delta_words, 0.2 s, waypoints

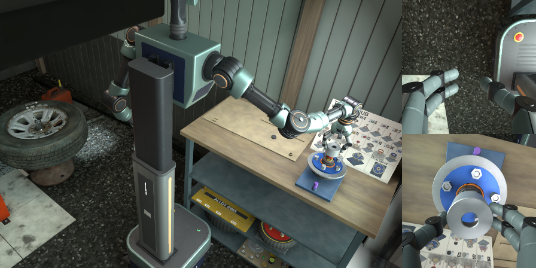R 683 971 1180, 0 100 0, -92 0 39, 53, tips 0 -35 145, 12 35 147, -12 35 147. L -291 1369 1513, -11 99 6, 73 12 -67, 30, tips 0 24 145, 12 -23 147, -12 -23 147. Base. Camera 2028, 4 62 79, 100 -6 0

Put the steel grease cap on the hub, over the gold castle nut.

R left 3 down 9 away 2 cw 3 close 14t500517496i500486498m500486497 L right 2 tipleft 1 open 1t500500500i500500500m500500500 B499501500
